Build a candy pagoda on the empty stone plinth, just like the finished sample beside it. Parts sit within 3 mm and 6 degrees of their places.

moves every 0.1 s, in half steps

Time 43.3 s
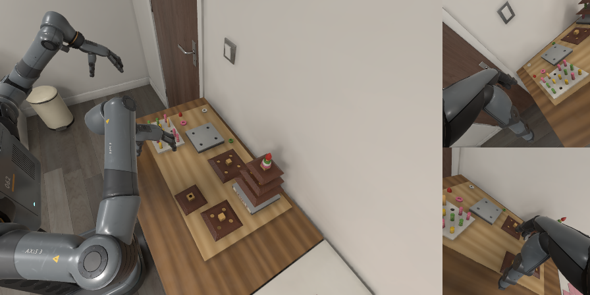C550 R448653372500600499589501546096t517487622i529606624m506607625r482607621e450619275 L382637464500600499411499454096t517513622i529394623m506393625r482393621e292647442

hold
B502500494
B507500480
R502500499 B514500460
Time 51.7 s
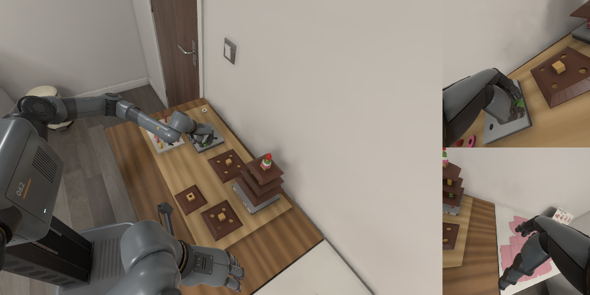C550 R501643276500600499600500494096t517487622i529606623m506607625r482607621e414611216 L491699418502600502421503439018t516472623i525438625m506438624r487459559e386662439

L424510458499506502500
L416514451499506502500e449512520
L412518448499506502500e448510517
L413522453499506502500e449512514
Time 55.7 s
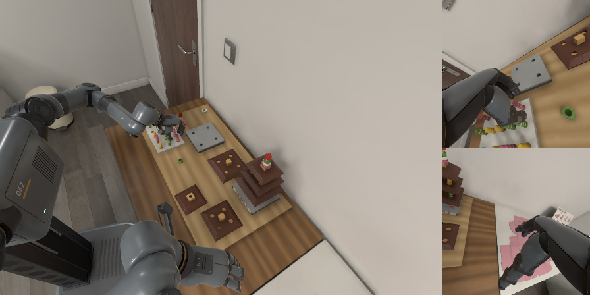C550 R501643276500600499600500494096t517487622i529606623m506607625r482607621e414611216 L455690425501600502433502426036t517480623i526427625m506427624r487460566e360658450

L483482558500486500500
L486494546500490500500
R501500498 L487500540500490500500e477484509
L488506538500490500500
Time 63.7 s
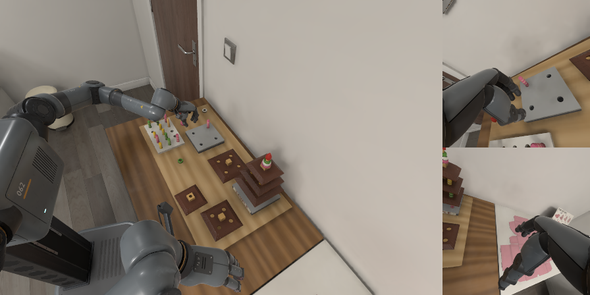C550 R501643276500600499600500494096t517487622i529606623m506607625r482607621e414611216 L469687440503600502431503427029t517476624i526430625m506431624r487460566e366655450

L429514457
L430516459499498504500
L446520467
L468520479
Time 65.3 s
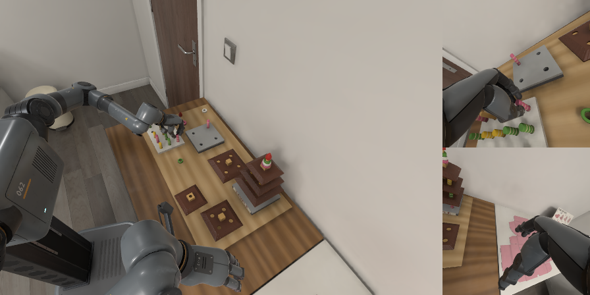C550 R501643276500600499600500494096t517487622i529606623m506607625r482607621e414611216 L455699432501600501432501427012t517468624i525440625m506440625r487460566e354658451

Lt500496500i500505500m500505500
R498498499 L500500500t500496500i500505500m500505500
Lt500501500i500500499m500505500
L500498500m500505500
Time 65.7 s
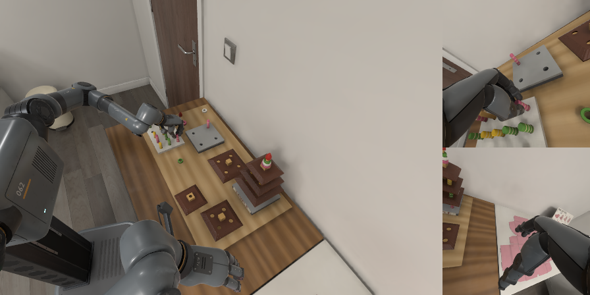C550 R501643276500600499600500494096t517487622i529606623m506607625r482607621e414611216 L455699432501600501432501427007t517467624i524442625m506445625r487460566e354658451

L500488500t500495499i500504499m500501499
L502476501t500491498r500500498
L514464502500502500500t500493498r500500497
R501500498 L532458502500504500500
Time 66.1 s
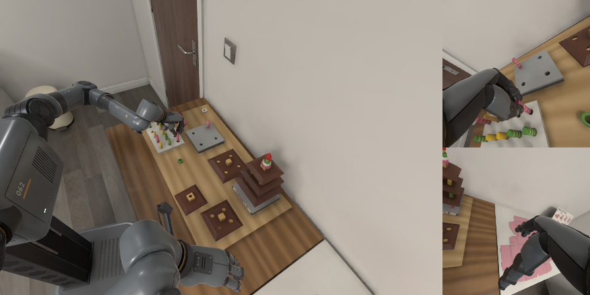C550 R500643276500600499600500494096t517487622i529606623m506607625r482607621e414611216 L457693432501600501431502427006t516466623i524442625m506445624r487460564e356657451

L563464506500506500500t501496499i500504499r500500497
L587476508500508500500r500499498
L593486510500510500500
L587492508500508500500t502495499m500502499r500499499
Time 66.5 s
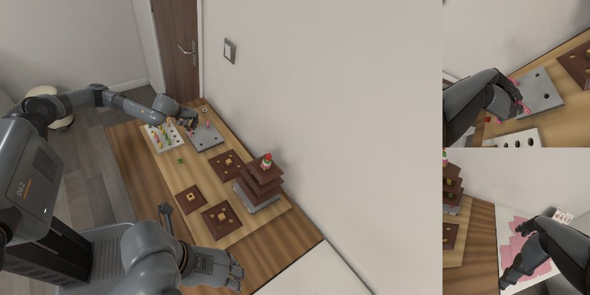C550 R501643276500600499600500494096t517487622i529606623m506607625r482607621e413611216 L475689434500600501427501432006t516466624i524443625m506445624r487459562e370657448

L580494509500508500500t502494499i500505499r500500499
R498500501 L576498509501508498500i500505498e559492478
R499500502 L584502510501508498500m500501500r500500499e562488475
L593504510501508498500
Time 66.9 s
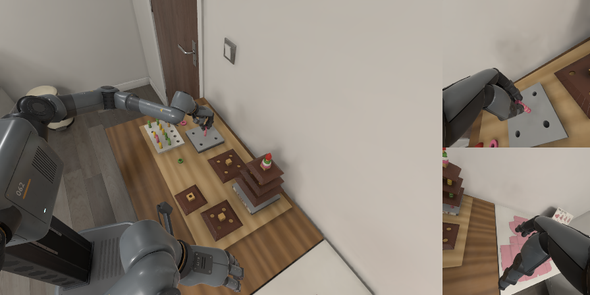C550 R500643276500600499600500494096t517487622i529606623m506607625r482607621e414611216 L493688436500600501423501436005t517466624i524443625m506445624r487459561e384656443

L580508509501508498500
L559514505501506498500
L532514504
L510514503
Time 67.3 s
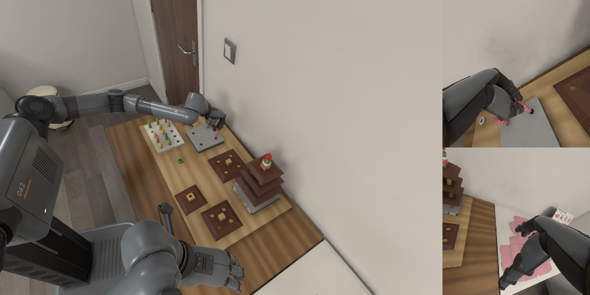C550 R501643276500600499600500494096t517487622i529606623m506607625r482607621e414611216 L504691437500600501421501439005t517466624i524443625m506445624r487459560e395655437

L499510502
hold
hold
hold
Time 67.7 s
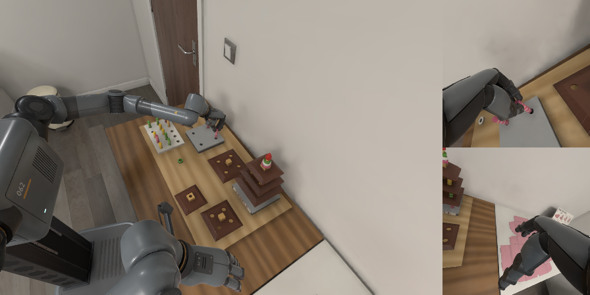C550 R501643276500600499600500494096t517487622i529606623m506607625r482607621e414611216 L504692437501600501421501439005t517466624i524443625m506445624r487459560e394655437

L498502499500500494500
R499500498 L494504498501500490500
L494504498500500492500
R498498499 L496504499500500494500
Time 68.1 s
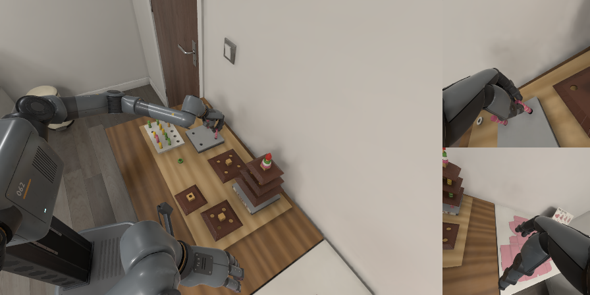C550 R500643276500600499600500494096t517487622i529606623m506607625r482607621e413611216 L503692437506600501421506439005t517466624i524443625m506445624r487459560e392657438

L500508500
L500512500
L500514500
L500514500
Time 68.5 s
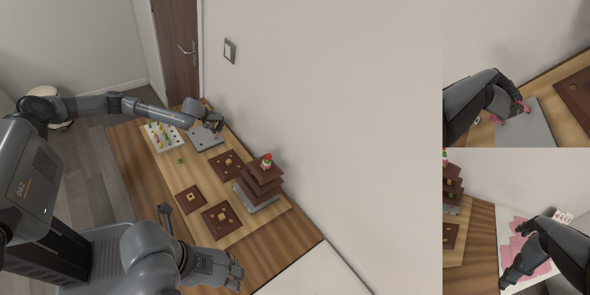C550 R501643276500600499600500494096t517487622i529606623m506607625r482607621e413611216 L503695437507600501421506439005t517466624i524443625m506445624r487459560e391658438

hold
R500500500
hold
hold
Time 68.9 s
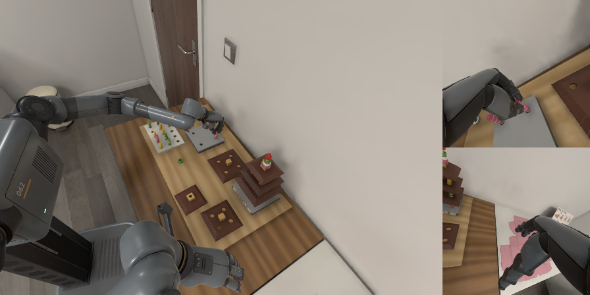C550 R501643276500600499600500494096t517487622i529606623m506607625r482607621e413611216 L503696437507600501421506439005t517466624i524443625m506445624r487459560e391659438

hold
hold
R499500502 L497500503
hold
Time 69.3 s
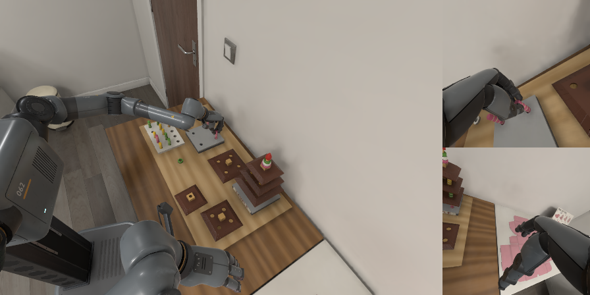C550 R501643276500600499600500494096t517487622i529606623m506607625r482607621e414611216 L503696437507600501421506439005t517466624i524443625m506445624r487459560e391659438

hold
hold
Lt500497499i500502499m500499500
Lt500501500i500501500m500501500
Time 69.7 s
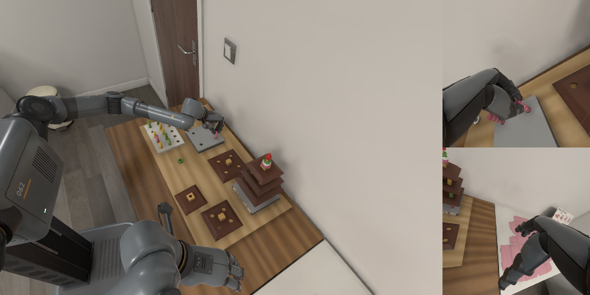C550 R501643276500600499600500494096t517487622i529606623m506607625r482607621e414611216 L503696437507600501421506439005t517466624i524443625m506445624r487459560e390659438

Li500499500m500499500
Lt500502500i500498500m500498500
Lt500502500i500498500m500497500
Lt500503500i500497500m500496500
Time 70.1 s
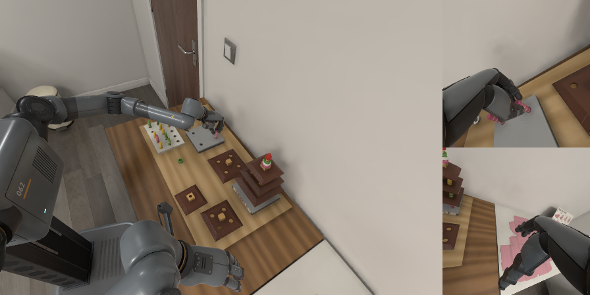C550 R501643276500600499600500494096t517487622i529606623m506607625r482607621e414611216 L503696437507600501421506439010t517468624i525441625m506443624r487459560e390659438

Lt500507500i501492500m500490500r500501502
Lt500508500i501490500m500488500r500501504
L501500498t500506500r500501505
hold
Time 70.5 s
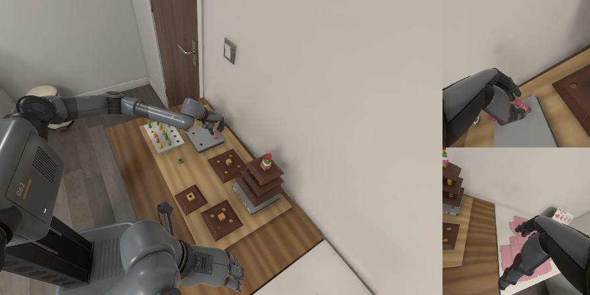C550 R501643276500600499600500494096t517487622i529606623m506607625r482607621e414611216 L503696437507600501421506439027t516476624i525432625m506432624r487460564e391659438

R501500498 Lr500500502
Lr500500501
L500492500r500500501
L500480500
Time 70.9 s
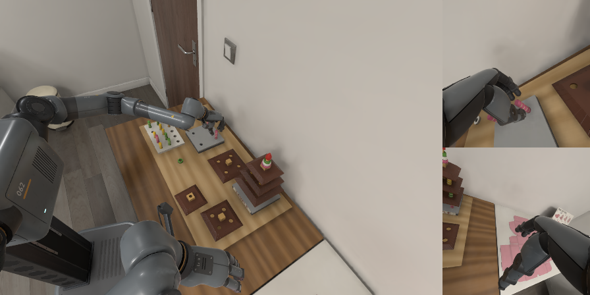C550 R501643276500600499600500494096t517487622i529606623m506607625r482607621e413611216 L503695437507600501421506439030t516477624i526430625m506430624r487460566e391658438

L488468505t500499500
L470458513499496502500
R498498501 L446462525499492502500e460482533
L423472536499492502500
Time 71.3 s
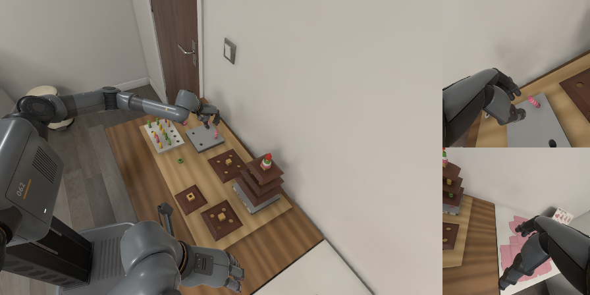C550 R501643276500600499600500494096t517487622i529606623m506607625r482607621e413611216 L495687441506600501424506436029t517476624i526430625m506430624r487460567e386656442

L406484542499492502500
R499500502 L403494541499492504500
L407500538499490504500
L416502536501492504500
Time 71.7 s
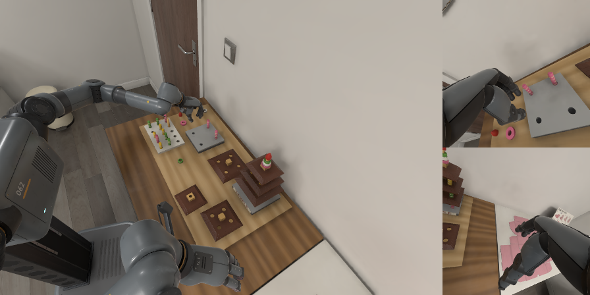C550 R501643276500600499600500494096t517487622i529606623m506607625r482607621e414611216 L474686449505600502428505431029t517476624i526430625m506430624r487460567e368653450

R501500498 L421504533501492504500
L423506534499492504500e427470518
L418508537499492502500e417462516
L411510539499492502500e410450512
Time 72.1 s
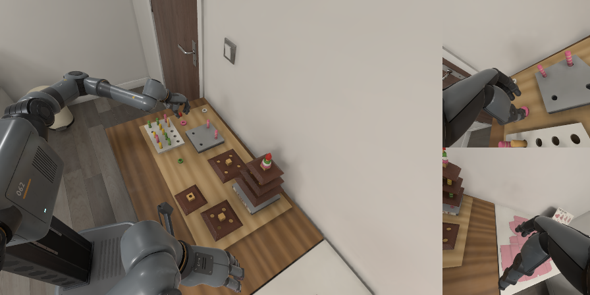C550 R501643276500600499600500494096t517487622i529606623m506607625r482607621e414611216 L457687457503600502432504427029t517476624i526430625m506430624r487460567e351647454

L405512539499492504500e406448504
L407512540499492504500
L421514533499492504500
L440516524499494504500
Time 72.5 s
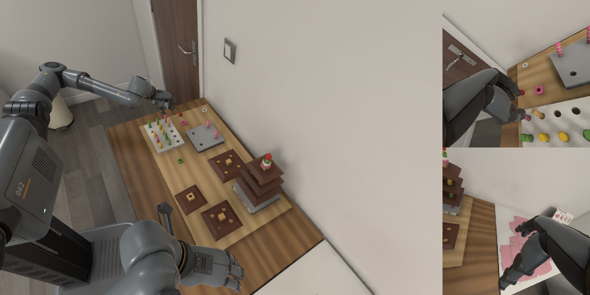C550 R500643276500600499600500494096t517487622i529606623m506607625r482607621e414611216 L438689465501600501436502423029t517476624i526430625m506430624r487460567e332638454

L463516515499496502500
L483516508
L497512503
hold
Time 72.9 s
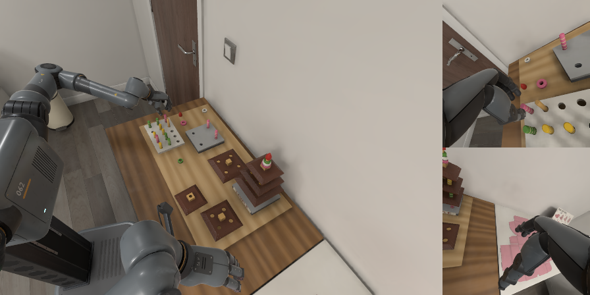C550 R501643276500600499600500494096t517487622i529606623m506607625r482607621e414611216 L435692466501600501437501422029t517476624i526430625m506430624r487460567e327639453

hold
L498500501
hold
hold
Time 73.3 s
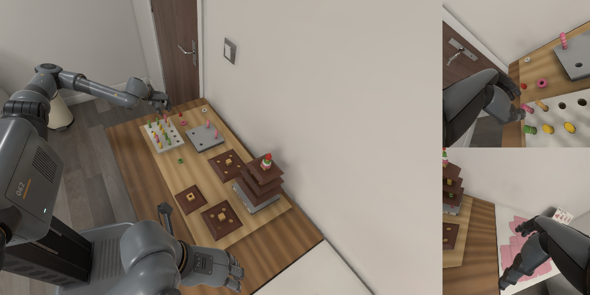C550 R501643276500600499600500494096t517487622i529606623m506607625r482607621e414611216 L435692466501600501437501422029t517476624i526430625m506430624r487460567e327639453

L498512501500498500500t500494500i499506500m500505501
L495522503m500505501e500498500
L497526503t500494500i499507500m500505500e500500500
L498526499t500494499i499507499m500507499
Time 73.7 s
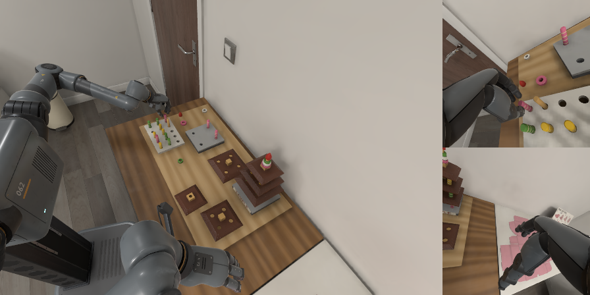C550 R501643276500600499600500494096t517487622i529606623m506607625r482607621e414611216 L434697467501600501438501422017t517469624i525437625m506436625r487460567e327639453

L500520500t500495500i499507500
L500512500t500495500i499506500m500506500
L500506500t500501500i500500499m500505500
Li500499499m500505500
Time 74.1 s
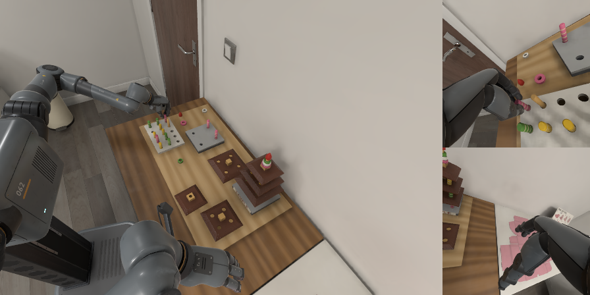C550 R501643276500600499600500494096t517487622i529606623m506607625r482607621e414611216 L434699467501600501438501422009t516467624i525441625m506443625r487460567e327640453

Lm500505500
L500498500t501499500m500503500
L500488500t501494499i500502500m500501499r500500499
L501472498r500500497
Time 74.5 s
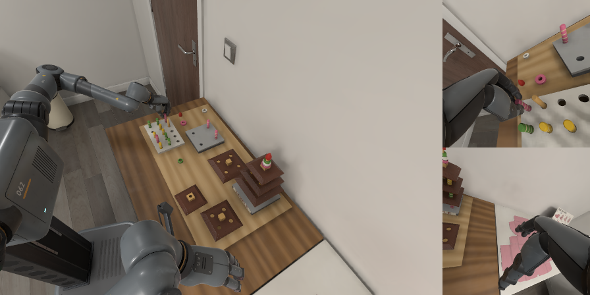C550 R501643276500600499600500494096t517487622i529606623m506607625r482607621e414611216 L434698467501600501438501422007t517467624i525440625m506446625r487460566e327640453

L502452499
L505432497501502502500i500503499m500501499r500500497
L517420490501504502500r500499498
L529418483500504500500r500499498e529464509
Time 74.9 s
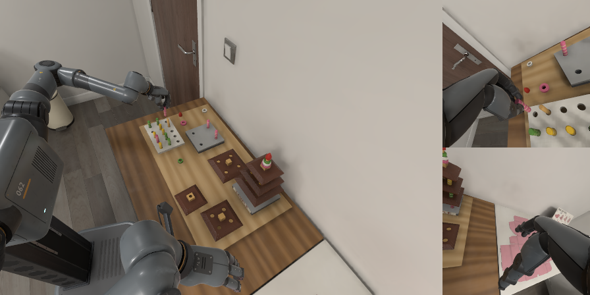C550 R501643276500600499600500494096t517487622i529606623m506607625r482607621e414611216 L436685466500600502437501422005t517465624i525441625m506446624r487460563e329636453

L534442480500504500500m500501500e532458510
L534474480500504500500
L536494480
L540500480e541498509
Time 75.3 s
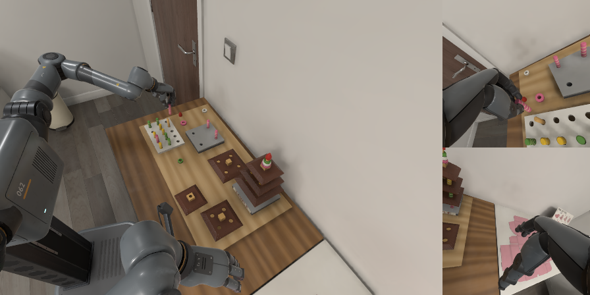C550 R501643276500600499600500494096t517487622i529606623m506607625r482607621e414611216 L444677461500600502435501424005t517465624i525441625m506446624r487459562e336628455

L555512473498502499500e563556506
L574520461498504499500t500496499i500503499r500500499e580586502
L578524456501506498500
L568522460t500495499
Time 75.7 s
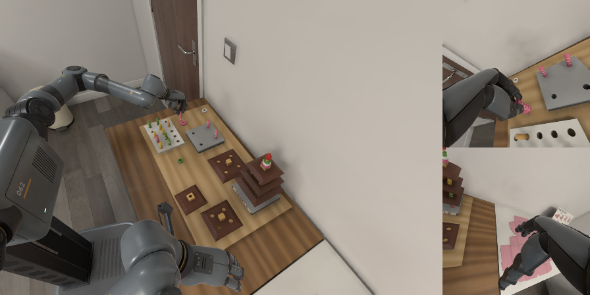C550 R501644276500600499600500494096t517487622i529606623m506607625r482607621e414611216 L460682453500600501433501426005t517465623i525441624m506446624r487459561e352642456

L561522462501504498500
L561530464500504500500r500500499
L556534469500504500500
R500500500 L545534477501504498500
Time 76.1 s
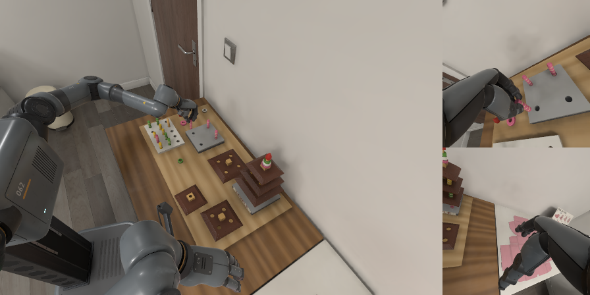C550 R501643276500600499600500494096t517487622i529606623m506607625r482607621e413611216 L472688446500600501431501428005t516465624i525441624m506446624r487459560e366650452

R500500500 L524528486
L507518496
hold
hold
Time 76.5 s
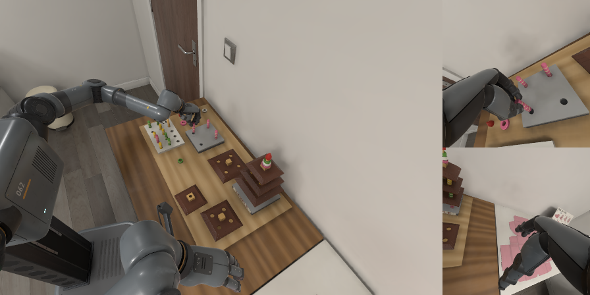C550 R500643276500600499600500494096t517487622i529606623m506607625r482607621e414611216 L474692445501600502430502428005t516465624i525441624m506446624r487459560e369653450

L500500500
hold
hold
L498500499
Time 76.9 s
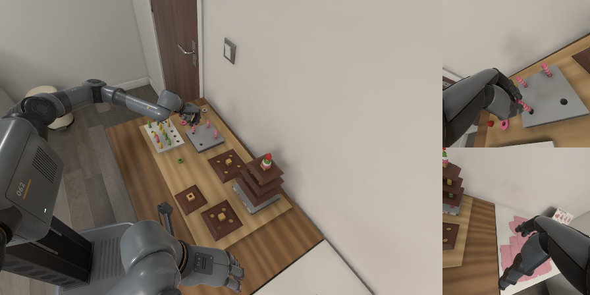C550 R501643276500600499600500494096t517487622i529606623m506607625r482607621e414611216 L474692445501600502430502428005t516465624i525441624m506446624r487459560e368653450

L498500499499500498500
L496502499497500495500
L494504498497500495500
L494506500
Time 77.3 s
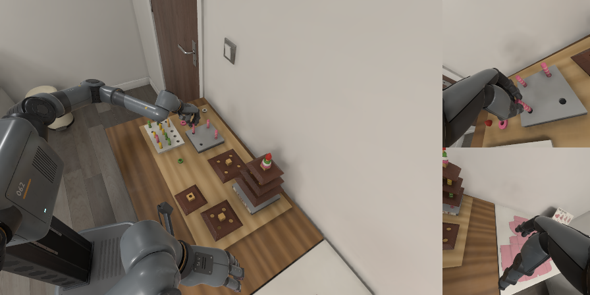C550 R501643276500600499600500494096t517487622i529606623m506607625r482607621e414611216 L473692444503600500430502428005t516465624i525441624m506446624r487459560e367654451

L496508501t502496499i500504499
L500508500
L500510500
L500514500
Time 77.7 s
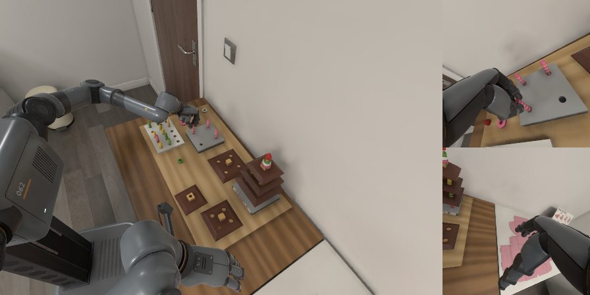C550 R501643276500600499600500494096t517487622i529606623m506607625r482607621e414611216 L473694444503600500430502428005t517465624i525441625m506446624r487459560e366654451

L500512500
L500506500
hold
hold
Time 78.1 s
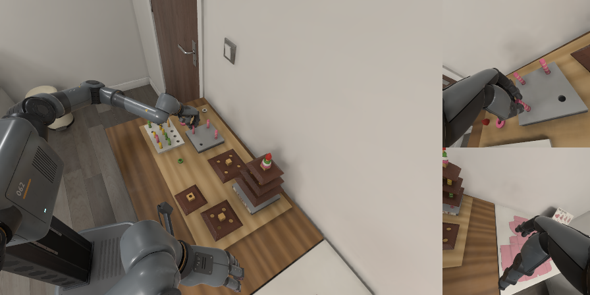C550 R501643276500600499600500494096t517487622i529606623m506607625r482607621e414611216 L473696444503600500430502428005t517465624i525441625m506446624r487459560e366655450

Lt500496499i500503499
Lt500499500i500501500
L498500501t500501500i500499500m500499500
Lt500501500i500499500
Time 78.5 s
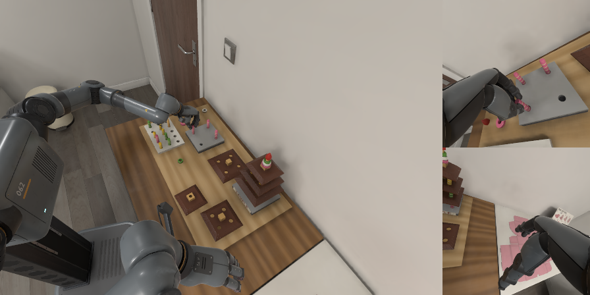C550 R501643276500600499600500494096t517487622i529606623m506607625r482607621e414611216 L473696445503600500430502428006t517466624i525440625m506446624r487459560e366655450

Lt500502500i500498500m500497500
Lt500503500i500497500m500497500
Lt500505500i500495500m500493500r500500501
Lt500509500i501491500m500487501r500501503
